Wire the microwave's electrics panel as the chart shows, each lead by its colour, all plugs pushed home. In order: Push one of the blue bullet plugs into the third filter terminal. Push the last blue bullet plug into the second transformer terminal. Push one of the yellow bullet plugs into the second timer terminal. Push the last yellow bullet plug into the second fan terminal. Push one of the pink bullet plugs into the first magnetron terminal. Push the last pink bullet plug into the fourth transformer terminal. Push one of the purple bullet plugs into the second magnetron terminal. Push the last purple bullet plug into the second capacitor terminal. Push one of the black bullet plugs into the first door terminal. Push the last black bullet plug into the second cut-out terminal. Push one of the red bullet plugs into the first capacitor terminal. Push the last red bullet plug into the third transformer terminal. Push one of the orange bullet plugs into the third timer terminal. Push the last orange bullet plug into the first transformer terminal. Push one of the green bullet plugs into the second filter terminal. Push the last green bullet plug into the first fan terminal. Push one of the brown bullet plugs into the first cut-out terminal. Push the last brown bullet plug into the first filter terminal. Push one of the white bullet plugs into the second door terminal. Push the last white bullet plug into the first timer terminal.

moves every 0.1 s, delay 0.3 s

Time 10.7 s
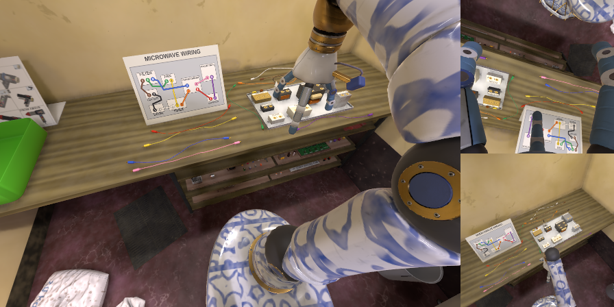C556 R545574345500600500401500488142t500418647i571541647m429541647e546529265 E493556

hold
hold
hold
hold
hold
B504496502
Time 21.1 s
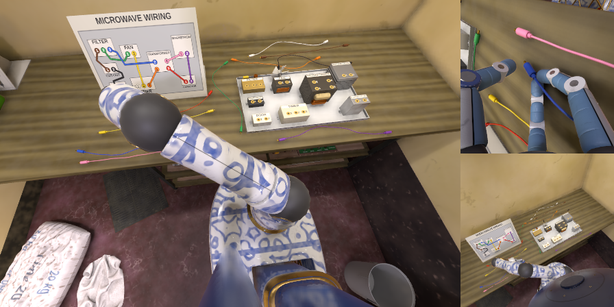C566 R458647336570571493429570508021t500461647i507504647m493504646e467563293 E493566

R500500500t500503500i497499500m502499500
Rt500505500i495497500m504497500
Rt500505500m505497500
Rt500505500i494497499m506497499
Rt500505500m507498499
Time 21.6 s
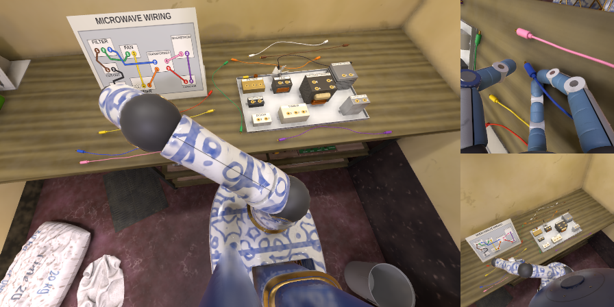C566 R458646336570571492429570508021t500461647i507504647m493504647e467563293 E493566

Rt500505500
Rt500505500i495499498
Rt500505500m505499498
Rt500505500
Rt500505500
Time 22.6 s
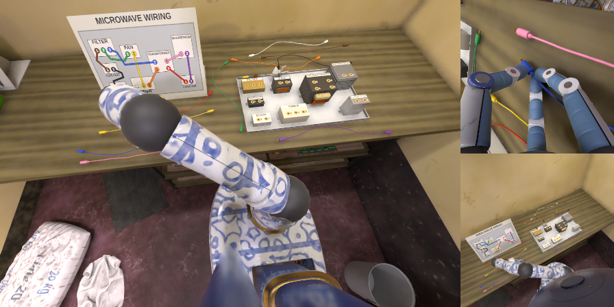C566 R458647336570571492429570508007t500477647i507501649m495501649e467563293 E493566

Rt500505500
Rt500505500
Rt500501499i493499497m506499497
Rt500506497i486495493m512495493
Rm513495493
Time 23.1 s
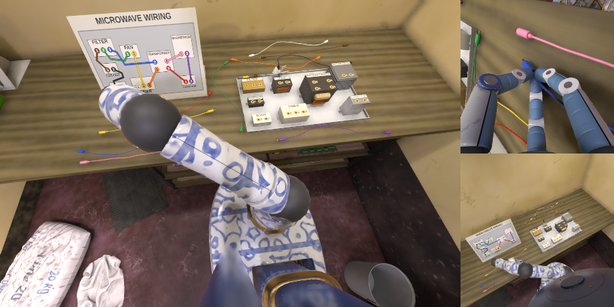C566 R458647336570571492429570508002t500485647i507501649m495501649e467563293 E493566

hold
hold
R500489500500500502500
R502478501501500505500
R509466506503501510500t500505498
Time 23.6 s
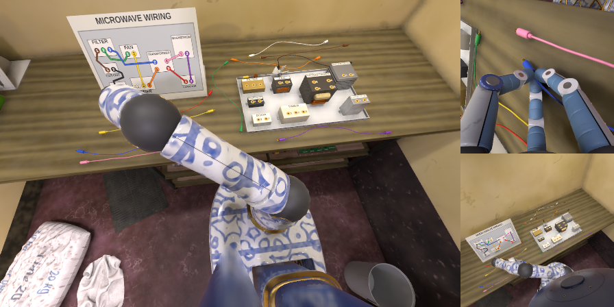C566 R458647336570571492429570508000t500487646i506501649m495500649e467563293 E493566

R517460513504502515500
R532467524505502521500e549454494
R544480534506503524500
R549488538506503525500
R550491539506503526500
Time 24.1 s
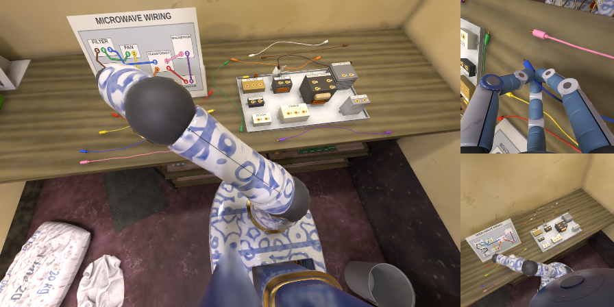C566 R461634339559580494420559511000t500487646i506501649m495500649e477550291 E493566

R550492539506503525500
R550493539506503524500
R550493539505503522500
R550493539504503520500
R550494539503503518500
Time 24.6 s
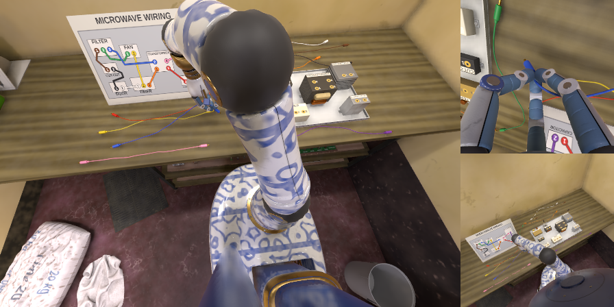C566 R485628359517598501403517520000t500487646i506501649m495500649e506532291 E493566

R549494539503503515500e511506525
R549494539502503514500e509510531
R548495539502503514500
R546497537502503513500
R542500533502503512500
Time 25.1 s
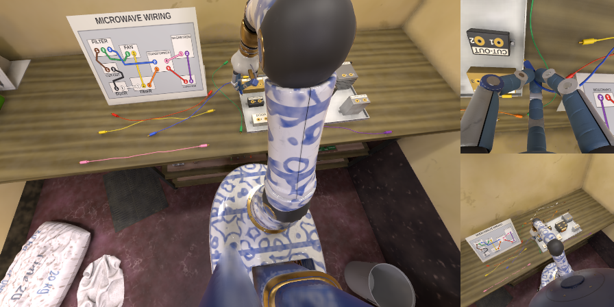C566 R510624379483598507405481525000t500487646i506501649m495500649e519532300 E493566

R528507522501502508500
R513513510
R503510502501501501500
R501504500
hold
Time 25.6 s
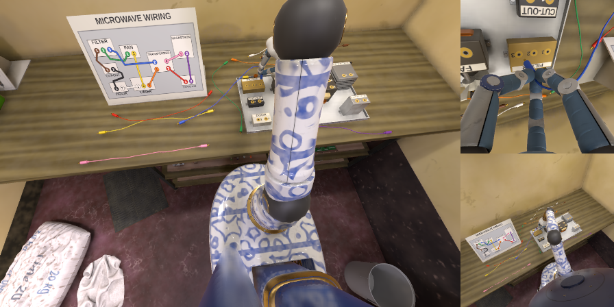C566 R531624397463592511413461529000t500487646i506501649m495500649e527540318 E493566

hold
hold
hold
R500501500
R501505499501500503500
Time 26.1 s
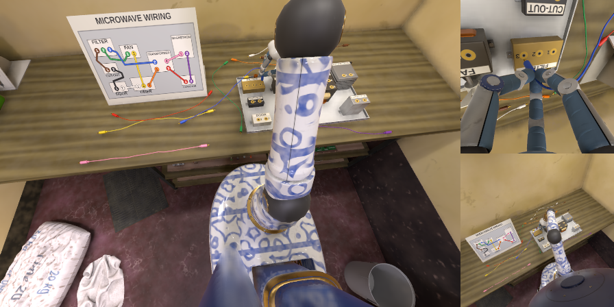C566 R532627397462592512413460530000t500487646i506501649m495500649e528541320 E493566

R502508499503500506500
R502508499503500506500
R500507500502500505500
R499506501
R499504502
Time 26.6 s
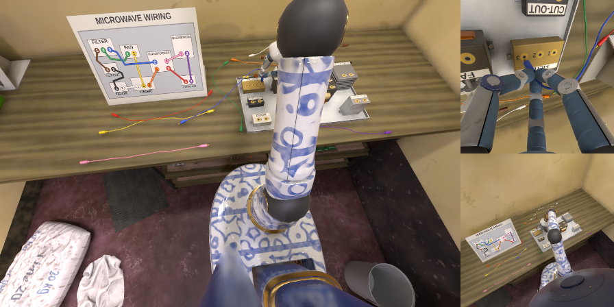C566 R533629397458590513415456529000t500487646i506501649m495500649e529541320 E493566

R499503502
R499503502
R499503501
R499503501
R499504501
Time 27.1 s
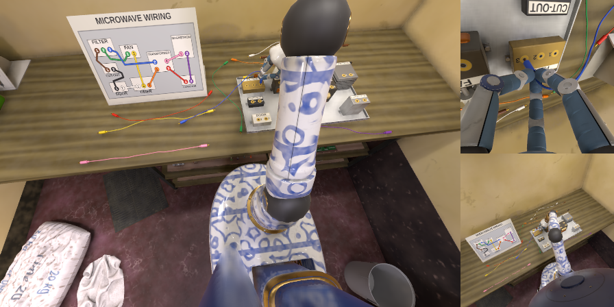C566 R532631398454588515417452528000t500487646i506501649m495500649e531542321 E493566

R500504500
R500504500
hold
R499503500
hold
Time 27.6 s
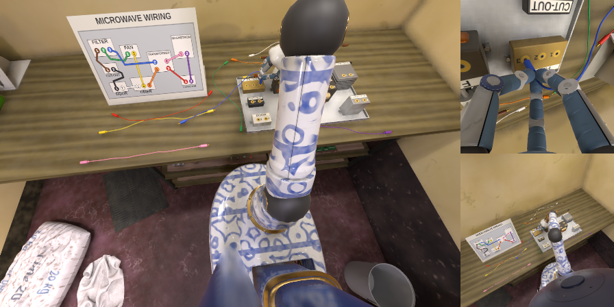C566 R532632398454588515417452528000t500488646i506502649m495501649e531543322 E493566

R499503499500500499500
R499503500497500493500t500504499i490496494m509497495
R498504500495500486500t500503500i497500496m502501497
R497504501494500482500t500502501i502503498m497503498
R498503500494500481500i503502498m496502498e473505501
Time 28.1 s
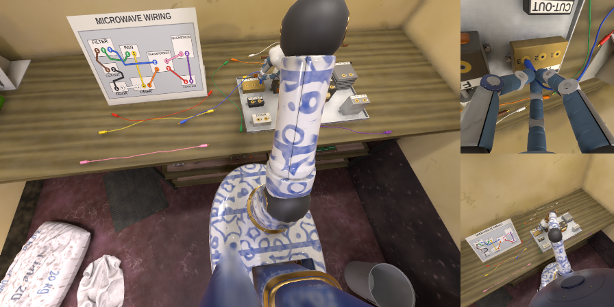C566 R532632398455588515417452528000t500488646i506502649m495501649e531543322 E493566

R498502500493500481500i503501498m496501498
R497501501494500483500
R498500501496500489500
Rm500500501
hold
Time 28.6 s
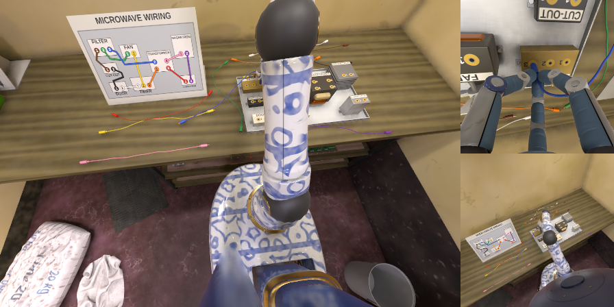C566 R532633398482598506407481531004t500490647i508506647m492505646e520544322 E493566

R500500500500500499500i499500501
hold
hold
R500499500i498499500m503498500
Ri499499500m505497500
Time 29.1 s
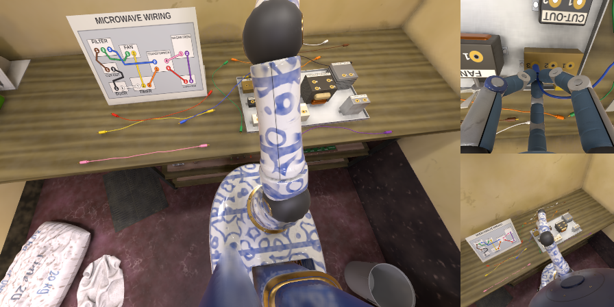C566 R532633398492600502406491532005t500490647i510506646m491505647e516546323 E493566

R500499500
Rt500504498i496497497m504498497
R501502500t500509496i490494495m509495494
R502504500t500512494i486492492m513493491
R501507500t500510495i488493493m511494493
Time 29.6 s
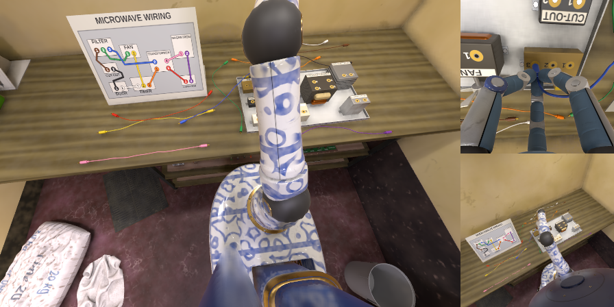C566 R532633398492600502406492532003t500490647i509505647m493504648e516545322 E493566

R500510500t500510495i487493492m512493492
R500512500i487492492
R500512500
Rt500510495
hold
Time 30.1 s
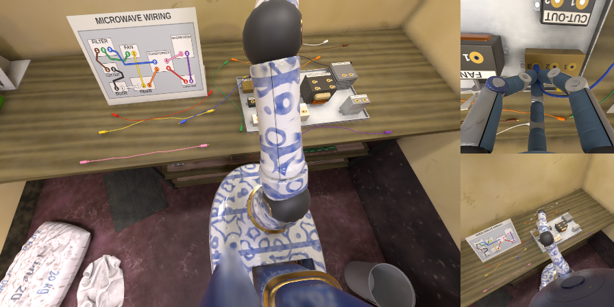C566 R532634398492600503406492532000t500492646i508505646m494504646e516546323 E493566

R499506501
R499502501
R499501501
hold
hold
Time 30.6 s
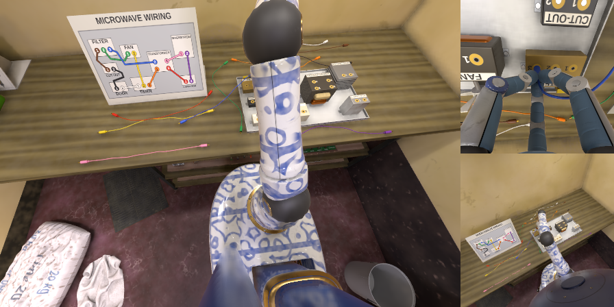C566 R533635398492600503406492532000t500493646i508505646m494504646e516546324 E493566

Rt500508496i489493493m510494494
Rt500499499i498498497m501500498
Rt500489500i508504500m490506500
Rt500486501i511506501m487508501
Rt500486501i512507501m487507501
Rt500494500i506504500m493504501
hold
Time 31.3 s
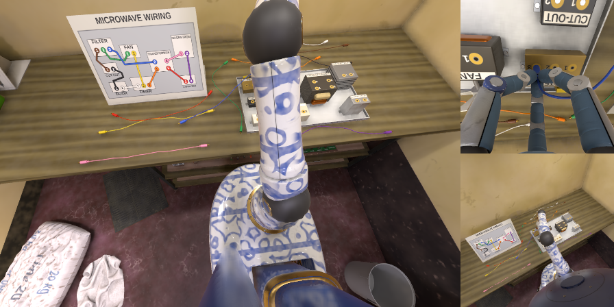C566 R532635398492600502406492532005t500489646i510505645m492505645e516546323 E493566

hold
hold
R500499500
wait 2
R500495500
R500488500
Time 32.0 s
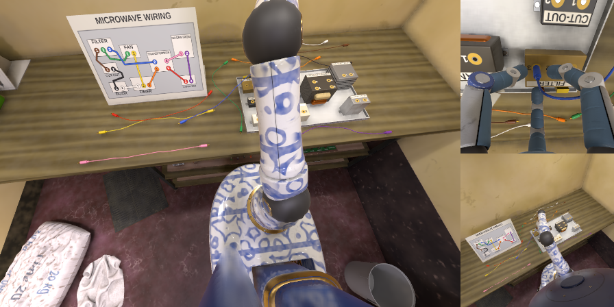C566 R532635398492600502406492532030t500477646i520512646m480512646e516546323 E493566

R501482500
R501480499499500499500
R500479500
R499477500499500498500
R500476500
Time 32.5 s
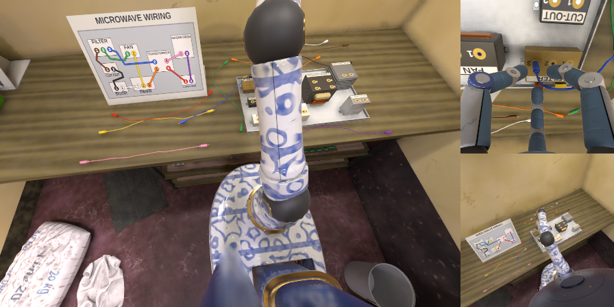C566 R532630398492600502406492532030t500477646i520512646m480512646e517545322 E493566

R500477500499500498500
R500482500
R500491500500500499500
R500498500
hold
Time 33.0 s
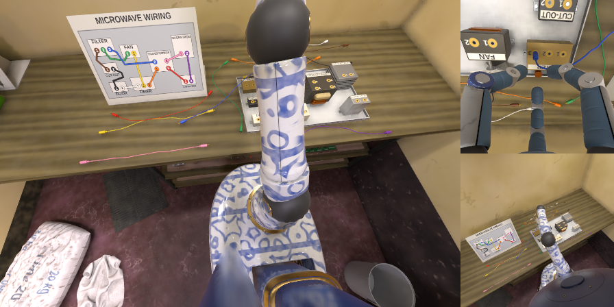C566 R533619398495600501405495532030t500477646i520512646m480512646e517543319 E493566

hold
R492501495500502500500
R483503489500504499500e489495489
R470505481500507499500e484492482
R461507476499509499500e483490477
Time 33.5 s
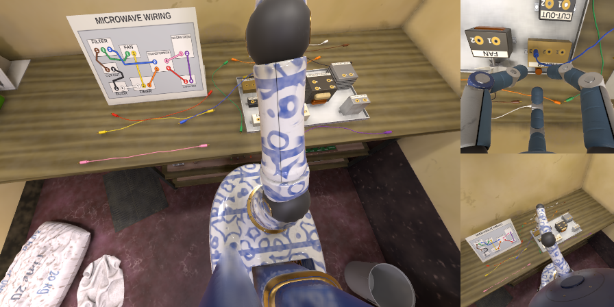C566 R532616398496600501406496532030t500477646i520512646m480512646e517543319 E493566

R455508472499510498500
R452509470499511498500
R450511469499511498500
R450512469499511498500
R451512470500511498500
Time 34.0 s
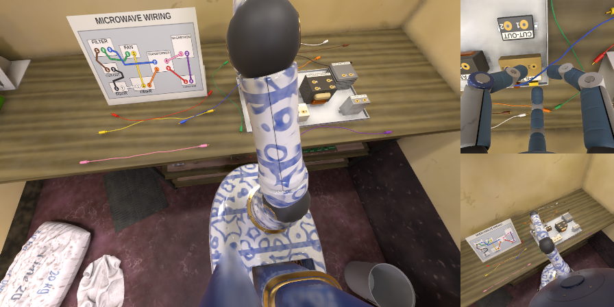C566 R514620387498600501411498546030t500477646i520512646m480512646e510538309 E493566

R451512469500512499500e484499480
R451513469500512499500e482501481
R451513470500511499500
R451513469499511499500
R452513470500511499500
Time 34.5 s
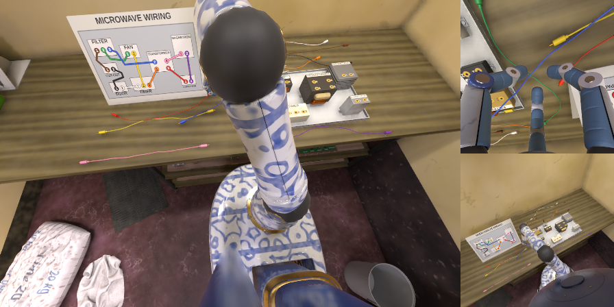C566 R488626370502600501423501564030t500477646i520512646m480512646e503535296 E493566

R454514472500511499500
R460514475500509500500
R473515483500506500500
R487514491500503500500e488506496
R496509497
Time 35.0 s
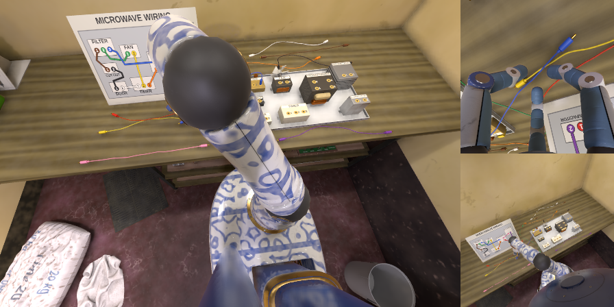C566 R463634355505600501437502578030t500477646i520512646m480512646e493538288 E493566

R499503499
hold
hold
Rt500504500i510506500m503498500
hold
Ri510506500
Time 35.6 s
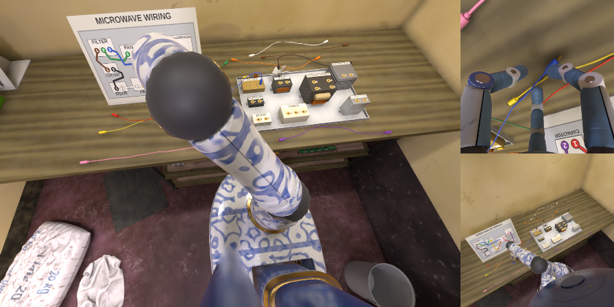C566 R457639351505600501440502580030t500477646i520512646m480512646e488540286 E493566

Ri508504500
hold
hold
hold
hold
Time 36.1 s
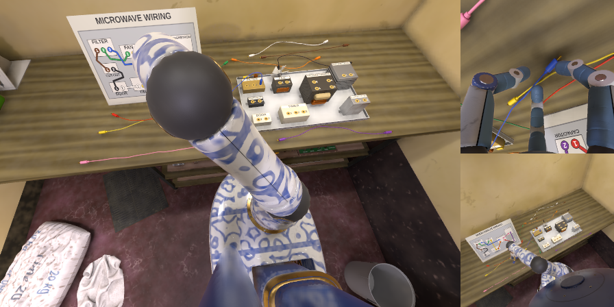C566 R457638351505600501440502580034t500481646i531518646m483510646e488540286 E493566

hold
R499502502500496500500
R499503504500490501500
R498505506500485501500
R497506506500481500500
R497507506500482500500
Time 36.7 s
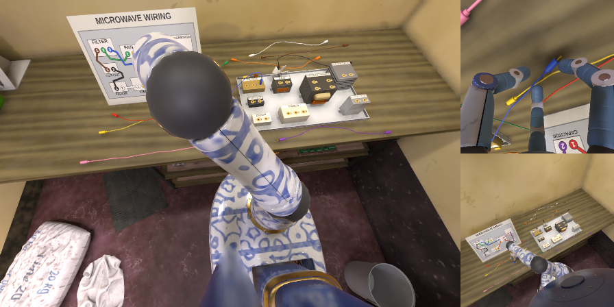C566 R457639352505600501437502578036t500481646i534519646m483510646e488540287 E493566

R498506506500484500500
R499505505500486500500
R499506504500489500500
R499510502500493500500
R500513501
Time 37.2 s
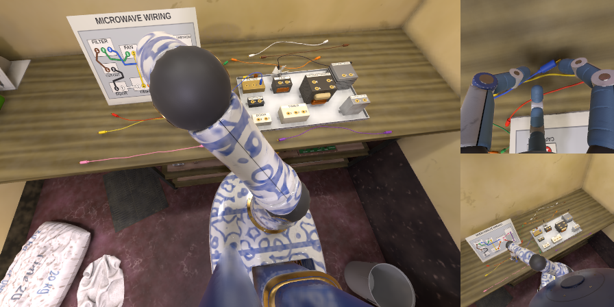C566 R456642355504600502416502555036t500481646i534519646m483510646e488542291 E493566

R500509500
R501505500i500501501
Ri500501503
Ri497500503
Rt500508501i496500503m507496501
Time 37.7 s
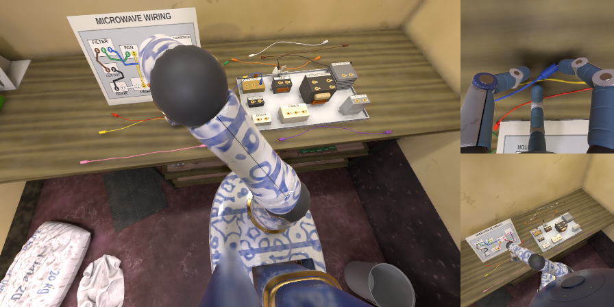C566 R455646356503600502412502547036t500481646i534519645m483510646e487543293 E493566

Rt500510501
Rt500509500i498501503m507496500
Ri499503502m506497499
Ri501504502
Ri502504501
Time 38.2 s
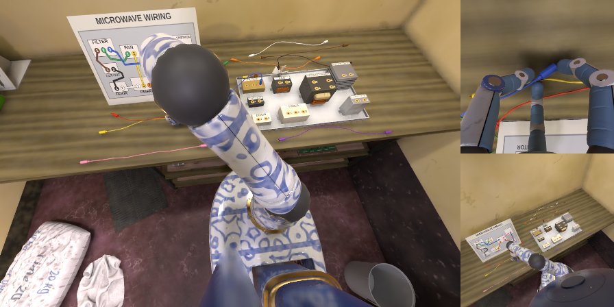C566 R455646356502600501412501547026t500489647i533519647m488507648e487543293 E493566

Ri504504501
Ri504503500
Ri504501500
Ri503499500
Ri502497500
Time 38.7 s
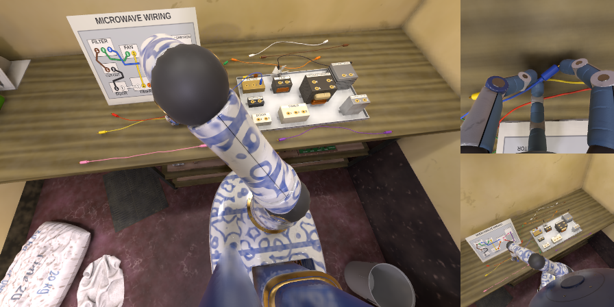C566 R455646356503600501412502547023t500491647i534522647m493505647e487543293 E493566

Ri501495500m500499500
Ri500494501
hold
R501502499500500500500i498495502
R501502500498500503500i498496502
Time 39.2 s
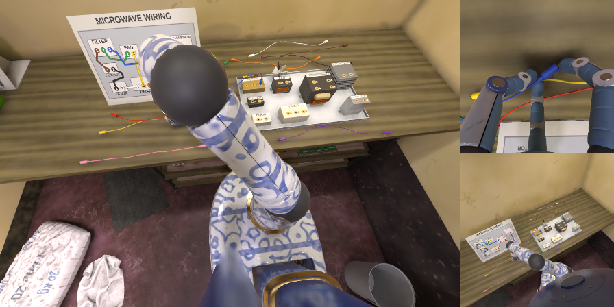C566 R455646356503600502412502547022t500491647i535520646m493504647e487543293 E493566

R502502500495500507500i497497502
R504501501491500513500i498498501e515497516
R504500501488500519500i498499500e520497522
R504500501485500523500t500501500i500502498e523499528
R504500501484500525500e523503533
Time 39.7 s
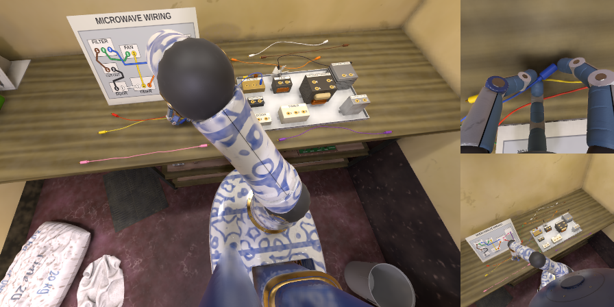C566 R455646356495600497412497547021t500491647i534518648m493504647e489542295 E493566

R503500502484500526500i502502499e520508535
R503501502485500526500t500501499
R502501503487501522500
R502500502489501517500
R501500501494500510500
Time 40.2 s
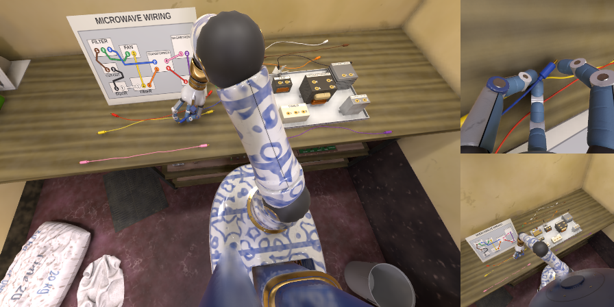C566 R456646356456586472418474551021t500492647i533519647m493504647e499543309 E493566

R501500501498500505500
Rt500500501
hold
Rt500501500i498499500m502499500
Rt500506500i496498500m505497500
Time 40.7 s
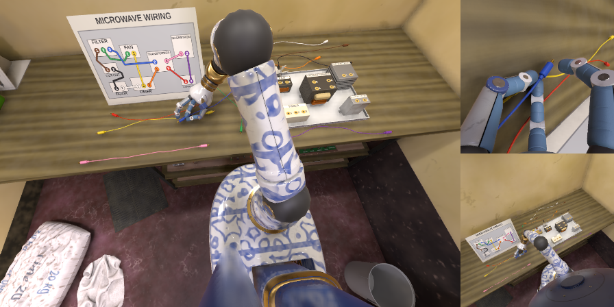C566 R456646357440571463424464555021t500492646i534519647m493504647e504548320 E493566

Ri496498500
Rt500506499i496498500m506496499
Rt500505499i496497500
Ri496497500
Ri496498500
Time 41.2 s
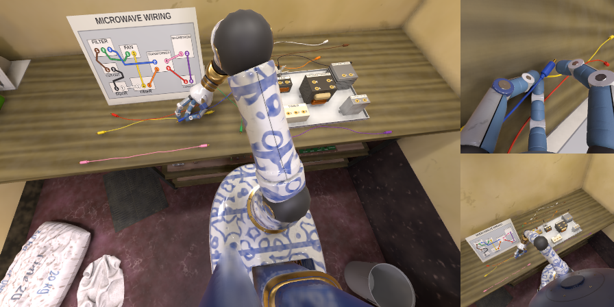C566 R457646357440570463424464555015t500495648i531518647m495504648e504548320 E493566

Ri496498500
Ri496498500
Ri496498500
Ri496498500
Ri496498500
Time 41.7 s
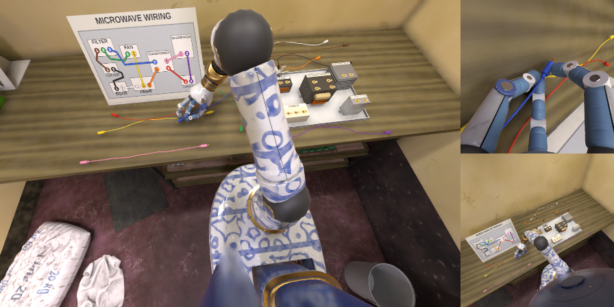C566 R457646357440570463424464555011t500495649i525514647m495506650e504548320 E493566

Ri496497500
R500498499i496497500
R500490499498503497500i496497500
R501479500496508495500i495498500
R503468501494514492500i495498500
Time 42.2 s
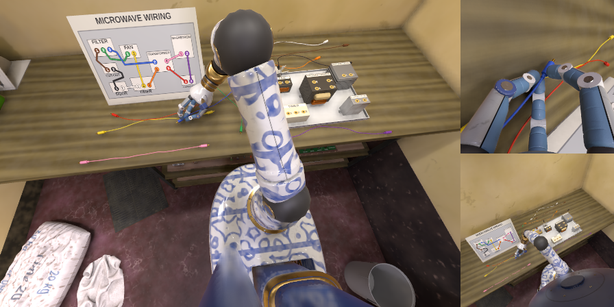C566 R457646356440571463424464555007t500495649i519511647m495506650e504548320 E493566

R508462501492519488500i497499500
R517467503490523487500t500508496i494497497m511492494
R525478506489526487500t500513492i489493493m517488488
R531487508489527487500t500515491i487493492m519486486
R533490508490528488500t500510495i495497497m513489491
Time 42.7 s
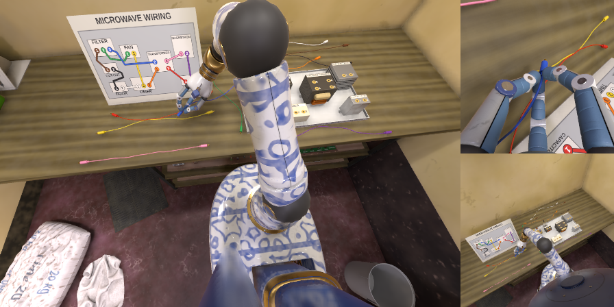C566 R459632357442576470436481574002t500496648i514508647m495505650e507541311 E493566

R534491507490528489500t500508496i497498499m512489492e508491485
R534491508490529489500
R533492508491529490500i497498498
R533491508492529491500
R533491507492529492500
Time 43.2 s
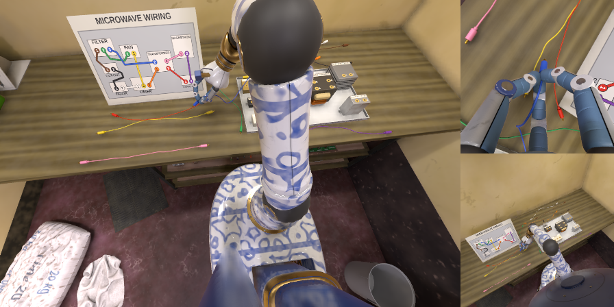C566 R476625361447583483480507598000t500497648i511507645m496507650e513534302 E493566

R533491508493530493500
R534491508493531495500
R534491508493531496500
R534491508494531496500
R534491508494531497500
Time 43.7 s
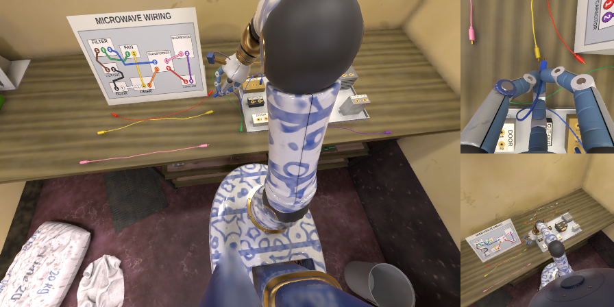C566 R494621366453588498535520592000t500497648i511507645m496507650e519530295 E493566

R534491507494531498500
R534492508495532499500
R533492508495532500500
R534491508495532502500
R534492509495532503500
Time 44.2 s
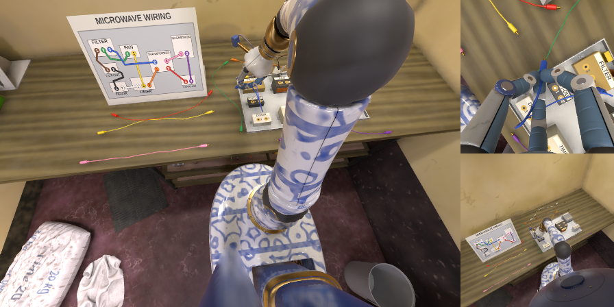C566 R512617370460591513579527556000t500497648i511507645m496507650e525528289 E493566

R534493509495532504500
R535494509492531505500e495502508
R536496509490530507500e490505518
R535497510490531508500e489507523
R536497509489531508500e491508526
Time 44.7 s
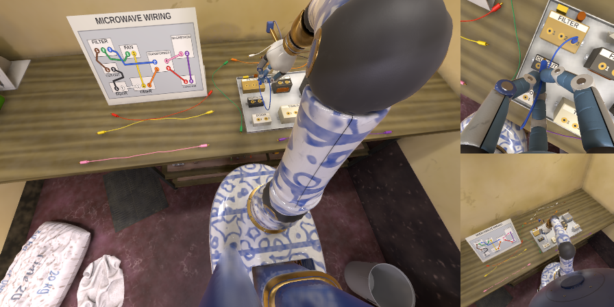C566 R530612375466591525594535500000t500497648i511507645m496507650e529527286 E493566

R536497509489531508500
R536498510489531508500
R535498509489530508500
R535498509489530509500
R536499510489531509500
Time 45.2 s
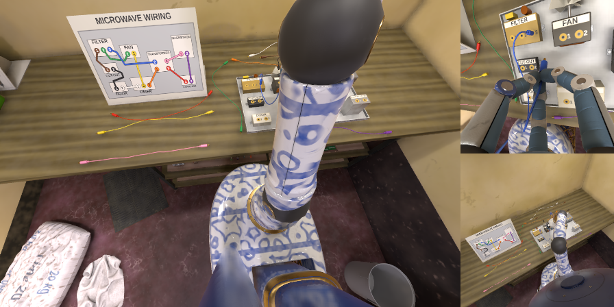C566 R549611380467591526572542444000t500497648i511506645m496507650e525530298 E493566

R536499509489531508500
R535499509489530508500
R535499509489530508500
R533502509490529508500
R529505507491527507500
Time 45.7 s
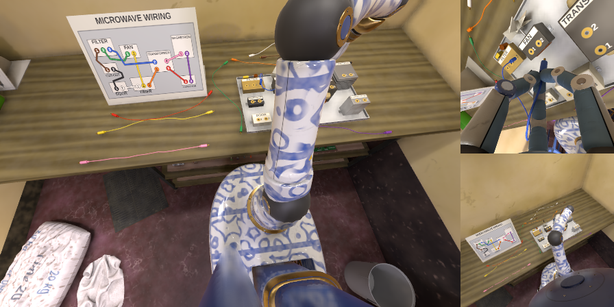C566 R568610385467591526523534409000t500497648i511506645m496507650e527538315 E493566

R519510504493520506500e509515517
R509516502496513504500
R502512501498506501500
R500504500
hold
